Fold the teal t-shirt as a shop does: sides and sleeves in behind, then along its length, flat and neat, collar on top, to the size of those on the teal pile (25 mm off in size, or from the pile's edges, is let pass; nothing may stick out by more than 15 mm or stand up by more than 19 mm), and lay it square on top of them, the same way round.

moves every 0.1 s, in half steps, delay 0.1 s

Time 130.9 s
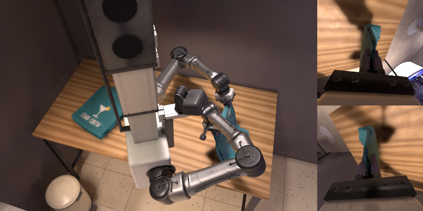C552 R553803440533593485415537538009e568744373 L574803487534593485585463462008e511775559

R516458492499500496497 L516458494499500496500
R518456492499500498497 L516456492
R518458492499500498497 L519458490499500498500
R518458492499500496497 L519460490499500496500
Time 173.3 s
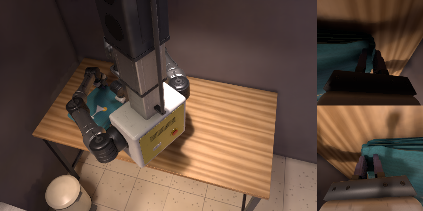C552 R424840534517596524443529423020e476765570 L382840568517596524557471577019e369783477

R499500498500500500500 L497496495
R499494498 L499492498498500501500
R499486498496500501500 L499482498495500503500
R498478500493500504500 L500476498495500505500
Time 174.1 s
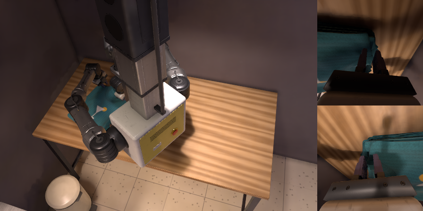C552 R423834534513598517442522422019e479761571 L383833566513598517559479578019e368778477

R494478515492500506500 L519478490492500506500
R496478516492500506500 L518476492492500506500
R498480516492500506500 L516482496492500506500
R498480516492500506500 L515482498493500504500
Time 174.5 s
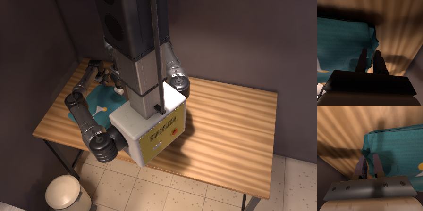C552 R422829538508599511441514421019e485759573 L387828564508599511559487579019e369774479

R499484514493500504500 L513484497493500504500
R498488510495500503500 L511488499495500505500
R498492508497500503500 L508492500
R499496504 L506494500498500501500
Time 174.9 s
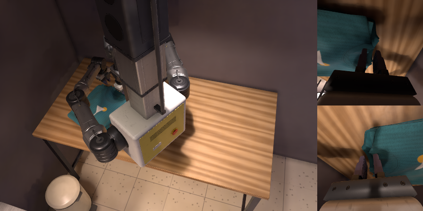C552 R422826541505600507441508420019e489758574 L390825564505600506560492580019e372772481

R500498502
hold
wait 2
L498500500
R496500499 L494500499 B500500498
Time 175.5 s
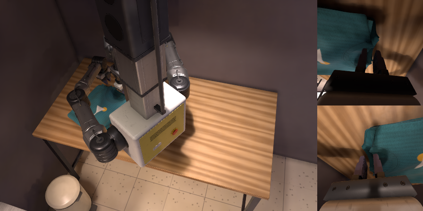C552 R422825541505600506441508420019e490757574 L390825564504600505560493580019e373771482

R495500497 L493500496500498500500 B500500496
R493500496500498500500 L491500494 B500500495
R489502495 L487500493500498500500 B500500494
R485502494500496500500 L484500490500496500500 B500500492
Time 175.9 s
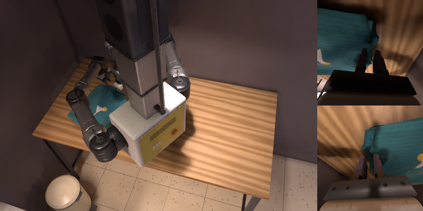C552 R422825541505600506440508420019e490757573 L390825564504600505560493580019e372771482

R485500494500496500500 L482500489500496500500 B500500490
R483498494500496500500 L478502488500496500500 B500500488
R480500491500494500500 L477502486500494500500 B500500486
R478500490500494500500 L473500483500494500500e471494485 B500500485
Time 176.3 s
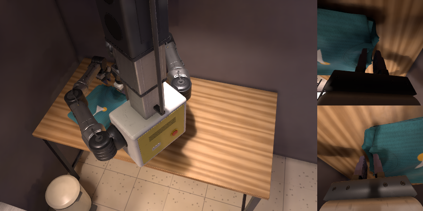C552 R422825541505600506440508420019e491758572 L390825564504600506560493580019e368772482

R476500490500494500500e472496495 L472500481500494500500 B500500484
R474498489500492500500 L467498482500492500500 B500500483
R472498487500492500500 L466498481500492500500 B500500482
R470502486500492500500 L464500479500492500500 B500500481
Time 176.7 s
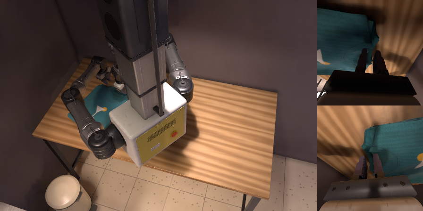C552 R422825541505600506441508420019e492757570 L390825564504600506560493580019e365771483

R470502486500492500500 L463502476500492500500 B500500480
R468500486500492500500 L461500476498492500500 B500500478
R467498485500492502500 L461500476498492500500 B500500478
R467500485500490502500 L459500475500490500500 B500500477
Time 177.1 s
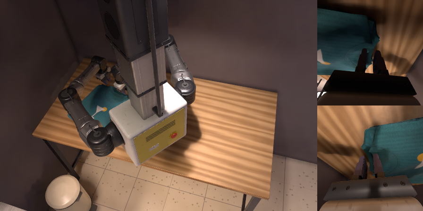C552 R422825541505600506440508420019e493758567 L390825564504600505560493580019e361771485

R465500483500490500500 L457500473500490500500 B500500477
R465500483500490500500 L457500473500492500500 B500500476
R465500485500490500500 L457500475500490500500e462494470 B500500476
R465500485500490500500 L457500475500490500500e462492470 B500500476
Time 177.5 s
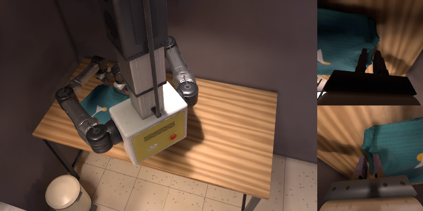C552 R422825541504600506441507420019e495759564 L390825564504600505560493580019e356772486

R465500485500492500500 L457498473500490500500 B500500476
R465500483500492500500 L457500473500490500500 B500500476
R465500483500490500500e463498491 L457502473500490500500 B500500477
R467500485500490500500e461496490 L459500475500492500500 B500500477
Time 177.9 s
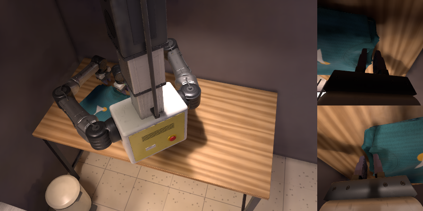C552 R422825541505600506440507420019e496760560 L390825564504600505559493580019e352771489

R467500485500490500500e463500491 L459500475500492500500 B500500477
R467502485500492500500e467504492 L461502476500492500500 B500500478
R468500486500492500500e471502493 L463500476500492500500 B500500479
R470498486500492500500e471500493 L462498478500492500500 B500500480
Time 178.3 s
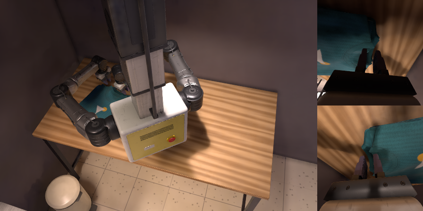C552 R422825541505600506440507420019e497760555 L390825564504600506560493580019e348770491

R472498487500492500500 L464498479500492500500 B500500480
R472500487500492500500 L468500480500492500500 B500500481
R474500489500494500500 L469500482498492500500 B500500483
R476500490500494500500 L471500483498494500500 B500500484
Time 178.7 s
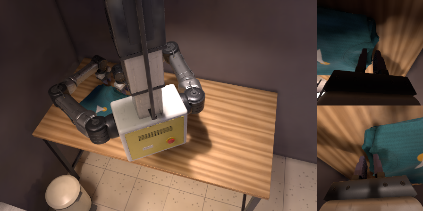C552 R422825541505600506440508420019e498760553 L390825564504600506560493580019e346770492

R480500491500494500500 L475500485500496500500 B500500486
R482500491500494500500 L477502486500494500500 B500500487
R483500492500496500500 L479500486 B500500488
R485502494500496500500 L482500489500496500500 B500500490
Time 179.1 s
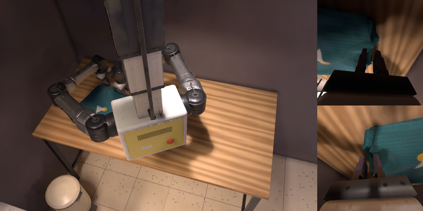C552 R422825541505600506440507420019e498761550 L390825564504600505560493580019e344771493

R487502495 L485500492 B500500492
R491500496500498500500 L487500493500498500500 B500500493
R493498496 L491500494500498500500 B500500495
R494500499500498500500 L495500497 B500500497
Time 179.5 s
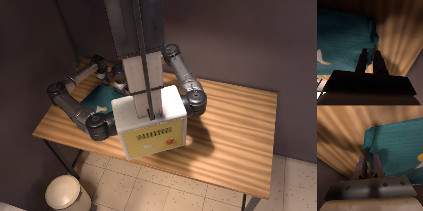C552 R422825541505600506440507420019e499761548 L390825564504600505560493580019e343770494

hold
hold
R500500500498500501507 L502500500500500502513
R501500502497500505500 L502500500497498503500
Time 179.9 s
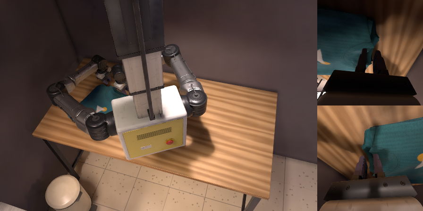C552 R422825541505600505440507420019e499761548 L390825564504600505560493580019e343770494

R503500505494500507500 L501502502495498503500
R503500505492500506500 L503502503493500504500
R503502505490500508500 L505502503492500506500
R504502507487500509500 L505500505490500508500
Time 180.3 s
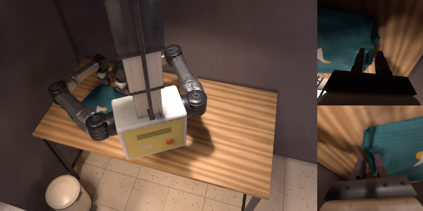C552 R422825542500600500440500420026e501763549 L391825565501600501560499580032e344770496

R504502507484500513500 L507502506487500511500
R504502509482500514500 L506504508484500513500
R506504510480500516500 L509506506483500512500
R506506510477500517500 L507506506482500514500
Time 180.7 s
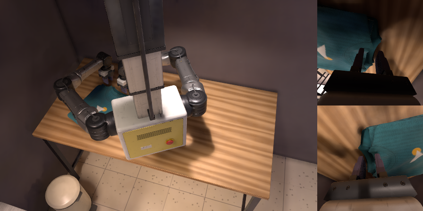C552 R423826544491599488441484421026e507767549 L392826566493599490559512580032e350769502

R506506510477500517500 L507508506482500514500
R504506509477500519500 L507508506482500514500
R502508507477500519500 L505506505482500514500
R502508507477500519500 L505508505482500514500
